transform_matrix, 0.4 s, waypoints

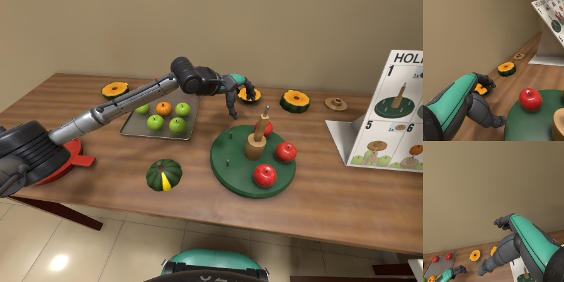R 517 -350 449, 33 71 -62, 91 -40 2, 96, tips 15 -12 123, 21 106 124, 4 106 125, -13 107 122, -28 104 102. L 547 -62 96, 4 -41 -91, -79 54 -28, 70, tips 15 -4 125, 24 -90 126, 6 -89 126, -10 -40 64, -21 -38 58. Base. Head 4 44. Camera 133 6 433, 62 5 -78, 7 -100 -1
right matrix: 0.234 0.915 0.328 0.517 0.578 -0.403 0.710 -0.350 0.782 0.023 -0.623 0.449; gripper: 0.096; thumb: 0.015 -0.012 0.123; index: 0.021 0.106 0.124; middle: 0.004 0.106 0.125; ring: -0.013 0.107 0.122; little: -0.028 0.104 0.102
left matrix: -0.606 -0.794 0.042 0.547 -0.736 0.540 -0.409 -0.062 0.302 -0.278 -0.912 0.096; gripper: 0.070; thumb: 0.015 -0.004 0.125; index: 0.024 -0.090 0.126; middle: 0.006 -0.089 0.126; ring: -0.010 -0.040 0.064; little: -0.021 -0.038 0.058
base: 0.000 0.000 0.000
head: 0.069 0.774

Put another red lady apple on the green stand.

left matrix: -0.197 -0.956 0.215 0.610 -0.920 0.105 -0.378 0.010 0.339 -0.272 -0.901 0.096; ring: -0.010 -0.041 0.066; little: -0.021 -0.039 0.059
base: 0.000 0.000 0.001
